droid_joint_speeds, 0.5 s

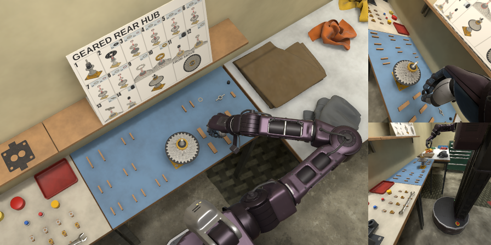R joints 36 92 -39 140 72 -53 29, 369 -245 1012, 1 0 -100, 90 43 1, 9, tips 12 27 105, 20 48 105, 5 49 105, -9 35 48, -18 35 44. Torso joints 686. Base. Camera 5 112 2256, 34 -21 -92, -55 -84 -1

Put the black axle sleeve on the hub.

[0.00, 0.00, 0.00, 0.00, 0.00, 0.00, 0.00, 1.00, 0.000, 0.000, 0.000, 0.000, 0.000, 0.000, 0.000, 0.000, 0.000, 0.000, 0.000, 0.000, 0.000, 0.000, 0.000, 0.000, 0.016, -0.015, 0.307]
